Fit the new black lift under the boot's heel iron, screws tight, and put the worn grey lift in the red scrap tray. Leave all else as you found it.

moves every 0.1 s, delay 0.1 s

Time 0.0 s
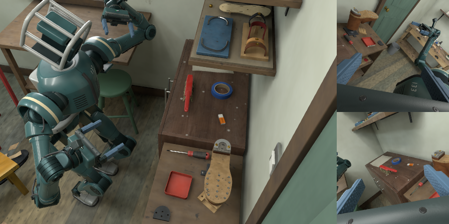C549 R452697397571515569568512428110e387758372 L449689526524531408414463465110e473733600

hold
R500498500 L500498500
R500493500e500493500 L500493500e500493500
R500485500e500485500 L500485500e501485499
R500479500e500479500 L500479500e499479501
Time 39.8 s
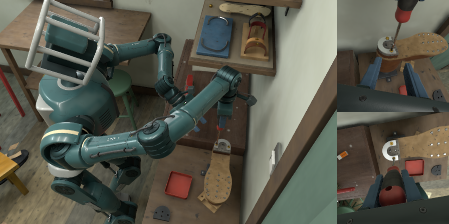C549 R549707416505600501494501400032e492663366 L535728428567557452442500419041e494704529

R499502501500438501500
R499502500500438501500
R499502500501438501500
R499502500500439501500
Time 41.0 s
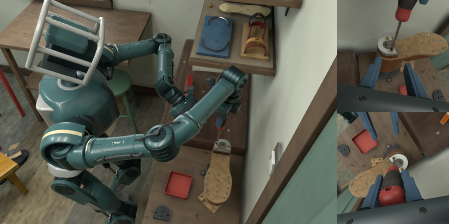C549 R549707416496600501551501586032e496671368 L535728428567557452442500418041e494704529

R500501499500443500500
R500497499500463500500
R501493500500490500500
R500492500500523500500
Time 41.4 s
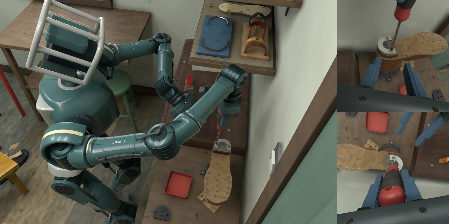C549 R549706416496600498488501599032e496672370 L535728428567557452442500419041e494704529

R499496501500547500500
R500500501500558500500
R501500501500560500500
R500500500499560500500e497494495
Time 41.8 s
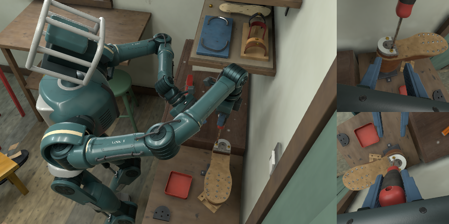C549 R549705417495600501552501585032e496671370 L535728428567557452442500419041e494704529

R500499500499561499500
R500499500500560499500
R501500500500561500500
R501500500500561500500
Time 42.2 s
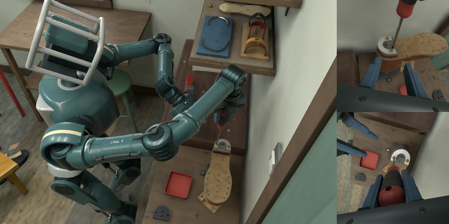C549 R549705417498600504599501513032e495668367 L535728428567557452442500419041e494704529

R501499501500560500500
R500499500500560500500
R500500500499561500500
R501500499499561500500
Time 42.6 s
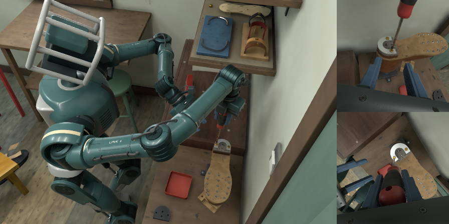C549 R549705417502600504573502431032e494666366 L535728428567557452442500419041e494704529

R501500500499560499500e496490502
R500500499499561499500
R500499499500561500500
R500500499500561500500
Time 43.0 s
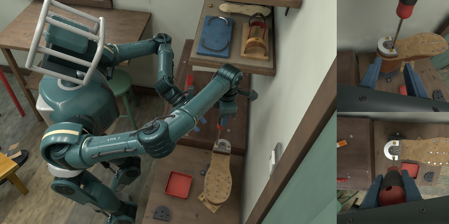C549 R549705416504600501504501400032e492663366 L535728428567557452442500419041e494704529

R500500499499560500500
R499499500499560500500
R499499500499561499500e496492508
R500500499500561499500
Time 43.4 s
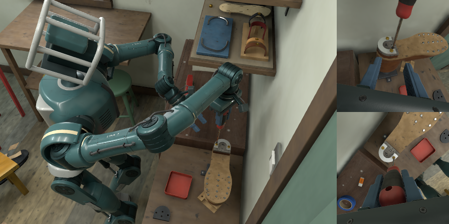C549 R549705416503600497418501443032e491661369 L535728428567557452442500418041e494704529

R500500499500557500500
R500500500500536500500
R500499500500513500500
hold
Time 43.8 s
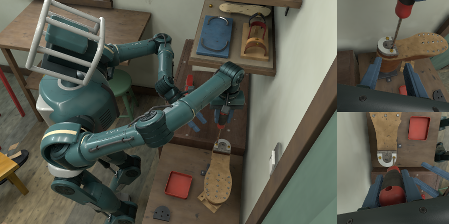C549 R549705416501600496400501504032e491658372 L535728428567557452442500419041e494704529

R500500499500500500500
R500501500
R499505500
R499508500500496500500
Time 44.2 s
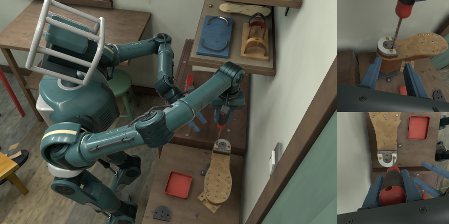C549 R549705416501600496400501505032e491658372 L535728428567557452442500419041e494704529

R500507500500476500500
R501503501500453500500
R501502501500441501500
R501502501500439501500
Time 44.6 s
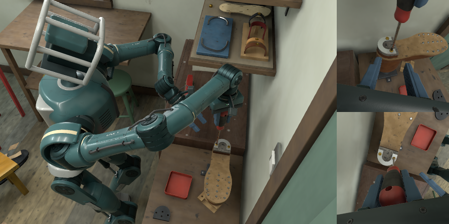C549 R549707416503600496408501461032e491660370 L535728428567557452442500419041e494704529

R500502500501439501500e501505492
R500502500501439501500
R500502501500439501500
R500502501500438500500
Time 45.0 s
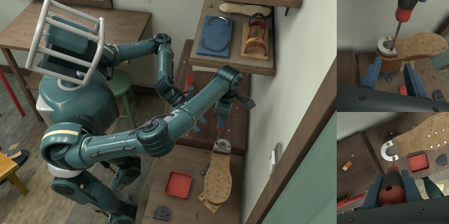C549 R549707416505600500461502408032e492662367 L535728428567557452442500419041e494704529

R499502501501438501500
R499502500501439501500 L500500500
R499502501500439501500
R499502501500439501500
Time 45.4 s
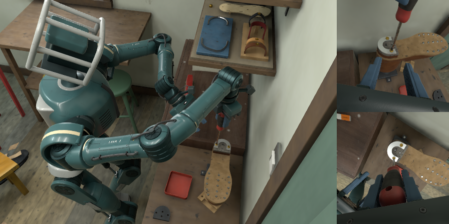C549 R549707417503600504557501418032e493666365 L535728428567557452442500419041e494704529

R499502500500438501500
R499502500501438501500
R499502500500439501500e502504504
R499502500500438500500
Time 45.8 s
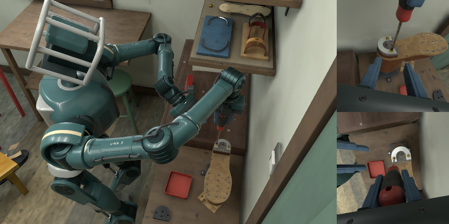C549 R549707417500600505598501481032e495669366 L535728428567557452442500419041e494704529

R499502500500438501500
R500502499500439501500
R500502499500439501500
R500502499500439501500
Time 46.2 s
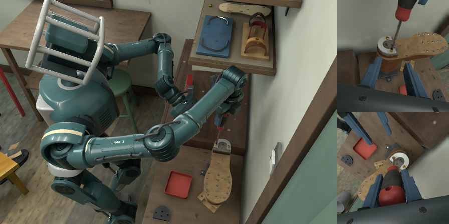C549 R549707416496600502568501573032e496670368 L535728428567557452442500418041e494704529

R500502499500439500500
R500501499500443500500
R500497500500464500500
R501493500500490501500
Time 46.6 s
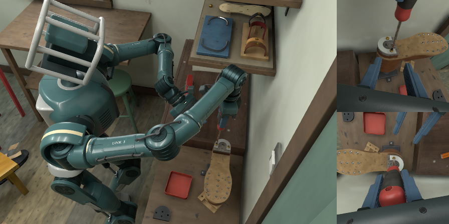C549 R548707416496600498492501600032e496672369 L535728428567557452442500419041e494703529

R500492500500522500500
R499496501500547499500
R500499500500559499500
R501500501500560500500e497495496
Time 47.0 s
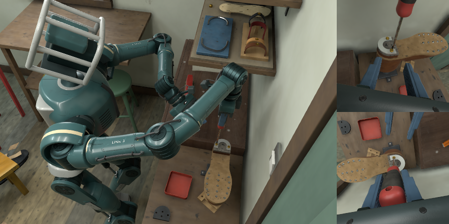C549 R548705416496600500533501594032e496671370 L535728428567557452442500419041e494703529

R500500501500560500500
R500499501500560500500
R500500500500560500500
R501500500500561500500
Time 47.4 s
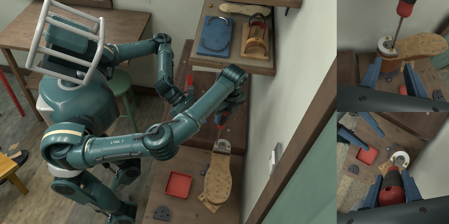C549 R549705417497600504594501535032e495669368 L535728428567557452442500419041e494704529

R501500500499561500500
R501499500500561500500
R500500500500560500500
R500500499499561500500e495490498
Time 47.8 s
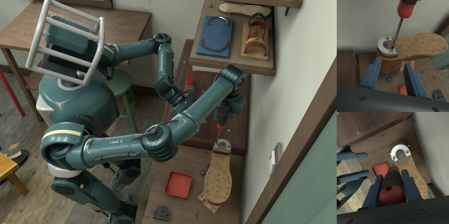C549 R549705417500600505591501459032e494667366 L535728428567557452442500419041e494704529

R501500499499561500500
R501499500499561499500
R500500500499560499500
R500499500500560499500
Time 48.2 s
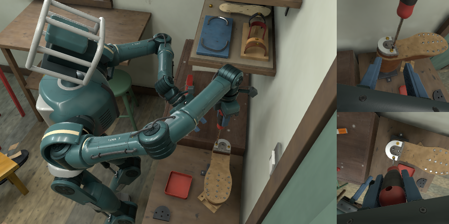C549 R549705416504600502515501401032e492664366 L535728428567557452442500419041e494704529

R500500499500561500500
R500499499500561500500
R500499499500561500500
R499500499499560500500
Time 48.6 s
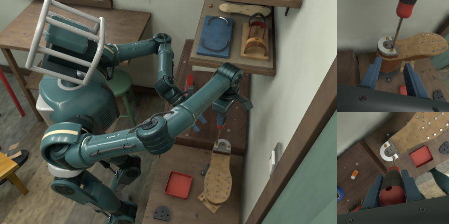C549 R549705416504600498432502426032e492661368 L535728428567557452442500419041e494704529

R499500499499560500500e497492510
R500499500499557500500
R500499500500537500500
hold
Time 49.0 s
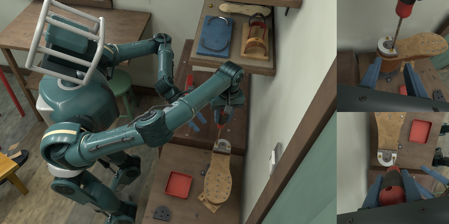C549 R549705416501600495400501500032e491658372 L535728428567557452442500419041e494703529

R500500499500502500500
R499500500
hold
hold
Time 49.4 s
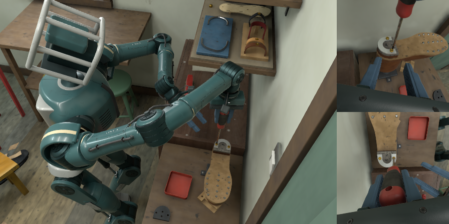C549 R549705416500600495400501505032e491658372 L535728428567557452442500419041e494704529

R500504500
R500508500500496500500
R501507500500476500500
R501503501501454500500
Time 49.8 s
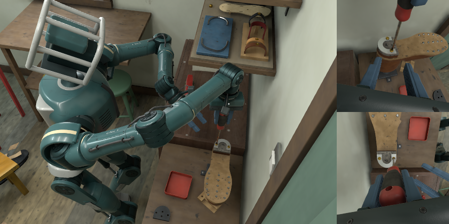C549 R549707416501600495400501499032e491659372 L535728428567557452442500419041e494704529

R500502501501443500500
R500502501501441500500
R501502501501440501500
R501502501501440501500
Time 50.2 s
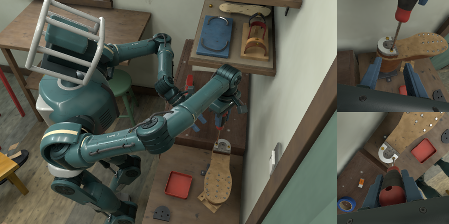C549 R549707416505600498432501426032e491661368 L535728428567557452442500419041e494704529

R500502501500440501500
R499502501501440501500
R499502501501440501500
R499502501501440501500
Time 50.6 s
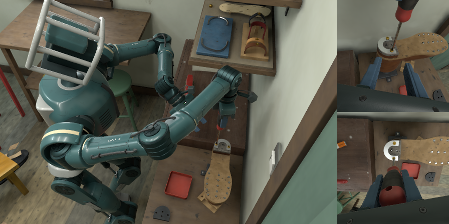C549 R549707416504600502513501401032e493664366 L535728428567557452442500419041e494704529

R499502501500440501500e502506500
R499502501500440501500
R499502500500440501500
R499502500501440501500
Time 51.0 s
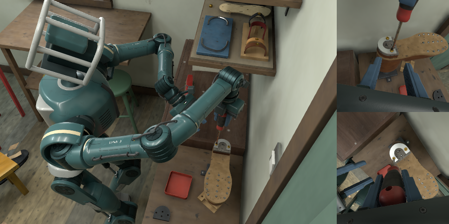C549 R549707417502600504585501447032e494667365 L535728428567557452442500418041e494704529

R499502500501440501500
R499502500500440501500
R500502500500440500500
R500502500500441500500
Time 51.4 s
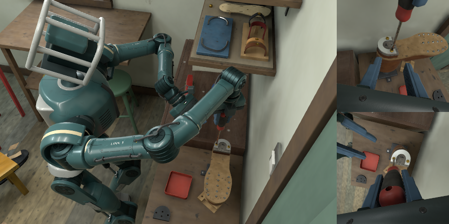C549 R549707417498600504598501520032e495670367 L535728428567557452442500419041e494704529

R500502499500440501500
R500502499500440501500
R500502499500440500500
R500502499500440500500
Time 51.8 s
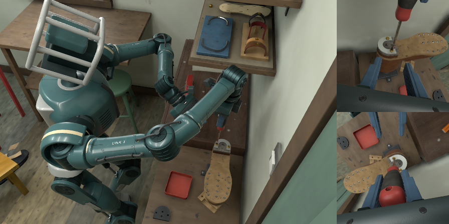C549 R548707416495600501538501593032e496671369 L535728428567557452442500419041e494704529

R501502500500441500500
R501501500500444500500
R501495500500464500500
R501490500
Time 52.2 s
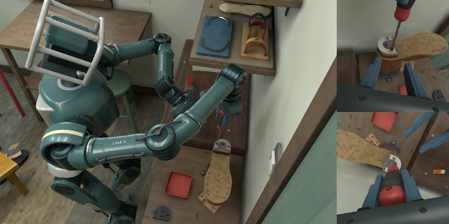C549 R549707416496600497459501591032e496672370 L535728428567557452442500419041e494704529

R500491500
R499496500500500500500
hold
hold
R501500500500525500500e498496500
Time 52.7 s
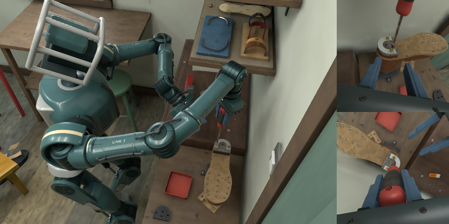C549 R549704416497600497454501589032e496671371 L535728428567557452442500419041e494704529

R501500500500549500500
R501499500500559499500
R502499500500560499500
R503500501500561499500
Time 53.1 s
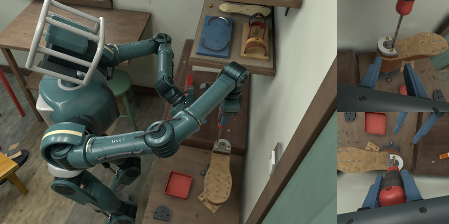C549 R549704416496600499509501600032e496670371 L535728428567557452442500419041e494704529

R504500500500561500500
R504500500500561500500
R505500499500561499500
R505500499500560499500
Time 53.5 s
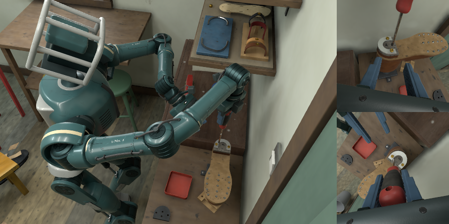C549 R550704416497600503583501556032e495669370 L535728428567557452442500419041e494704529

R506499499500560499500
R506500499500561499500
R506500499500560499500e497493500
R506500499501560499500
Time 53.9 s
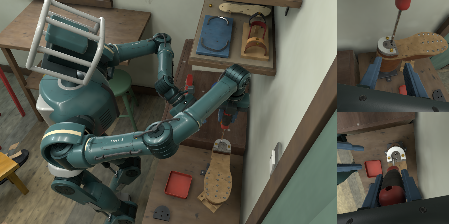C549 R553704416501600504596500471032e495668369 L535728428567557452442500419041e494704529

R506499499501561499500
R506500498501561499500
R506499498500560499500
R506499499501560499500
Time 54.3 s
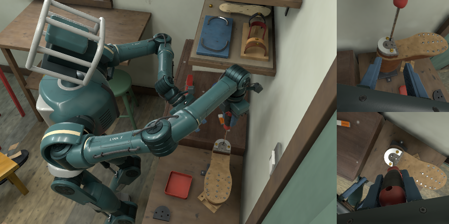C549 R555704415506600503538500408032e494666370 L535728428567557452442500419041e494704529

R506500499501561498500
R505500498501561498500
R504500498501561499500
R503499499501560499500
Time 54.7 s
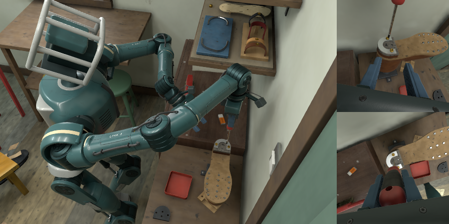C549 R558704414508600498453502412032e494664373 L535728428567557452442500418041e494704529

R503499499502560499500
R503500499502561499500
R502500498502561499500
R501500499502561499500
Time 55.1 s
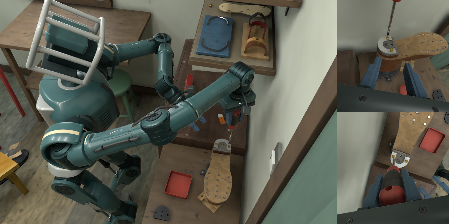C549 R559704414506600495402505481032e494664378 L535728428567557452442500418041e494704529

R500499500502556499500
R500500500501536500500
hold
R500500500500502500500
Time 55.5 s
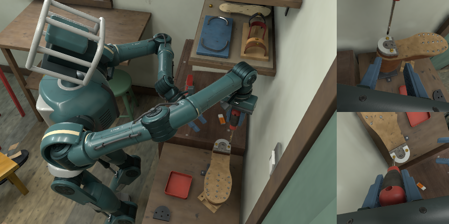C549 R559704414502600495415505552032e494665381 L535728428567557452442500419041e494704529

hold
hold
R500508499e501499497
R500514499499496500500e501501494
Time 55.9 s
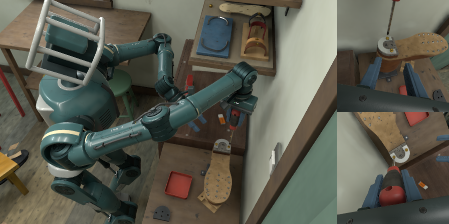C549 R559704414502600495416505554032e494665381 L535728428567557452442500419041e494704529

R500512499499476501500e501501493
R501504500499454501500
R501502500498443501500
R501501500498441501500
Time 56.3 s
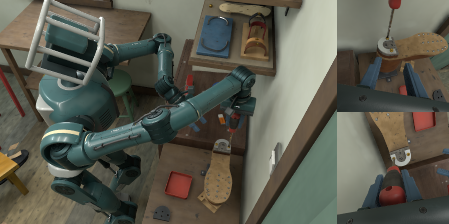C549 R560708413504600494403505523032e494665379 L535728428567557452442500419041e494703529

R501502500498441501500
R500502501498440501500
R500502501498440501500
R500502501498441501500
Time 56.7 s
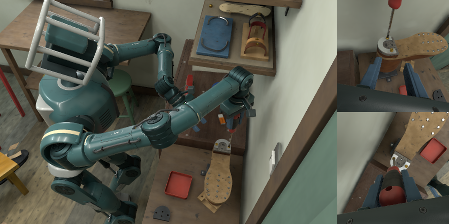C549 R560708414508600496420504440032e494665375 L535728428567557452442500419041e494704529

R500502501499440502500
R500502501499440502500
R500502501498441501500
R499502501498440501500
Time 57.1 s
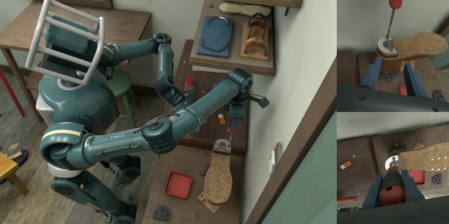C549 R560708414509600500494501400032e495667372 L535728428567557452442500419041e494704529

R499502500498440501500
R499502500499440502500
R500501500498440502500
R499501501498441501500
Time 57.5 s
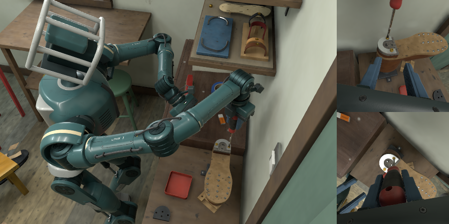C549 R560708414507600504573498431032e495669371 L535728428567557452442500419041e494704529

R499501500498441501500
R499501500498441501500
R499501500498440501500
R499501500498440501500
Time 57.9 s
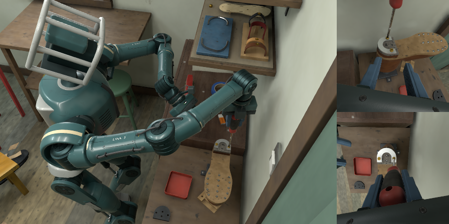C549 R560708414503600504600497500032e496671374 L535728428567557452442500419041e494704529

R499501499498440502500
R500501500498441501500
R500501499498441501500
R500501499498444501500
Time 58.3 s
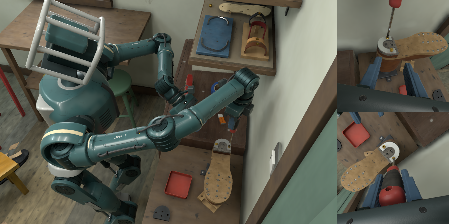C549 R559708414499600501555500583032e497672378 L535728428567557452442500419041e494704529

R500501500499464501500
hold
hold
hold
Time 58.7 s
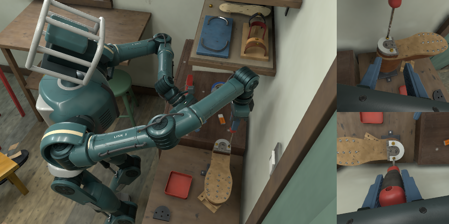C549 R559708414499600498505502600032e497672379 L535728428567557452442500419041e494704529

R500496500
R500492500500504500500
R499492500501525500500
R499497501501547499500
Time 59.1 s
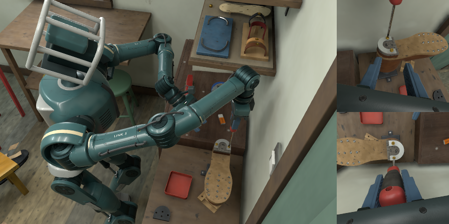C549 R559706414499600499511502599032e496672380 L535728428567557452442500419041e494704529

R500500500502559499500
R501500501502560499500
R501499500502560500500e497495494
R500500501502561500500
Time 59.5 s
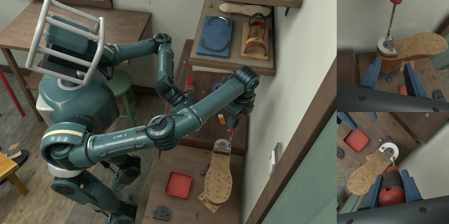C549 R559706414500600502581499558032e496671378 L535728428567557452442500419041e494704529

R501500500502561499500
R501500500502560499500
R501499500502561499500
R500499500502561499500
